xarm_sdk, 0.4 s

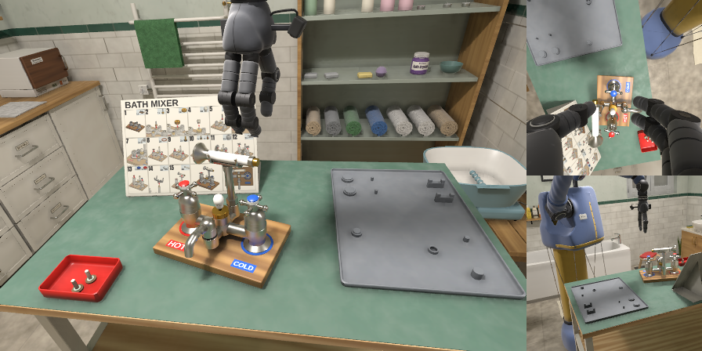R 708 -37 353, 1 0 -100, -67 74 -1, 60, tips 0 -42 176, 15 41 178, -15 40 178. Base. Camera 227 148 552, 78 -31 -54, -40 -92 -6
arm.set_servo_cartesian([708.0, -36.8, 352.8, -179.7, 0.4, -137.7])
arm.set_gripper_position(332)
arm.move_thumb(0.0, -41.7, 176.4)
arm.move_index(15.2, 40.5, 178.3)
arm.move_middle(-15.2, 40.1, 177.7)
base.move(0.0, 0.0, 0.0)

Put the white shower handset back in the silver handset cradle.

finish()
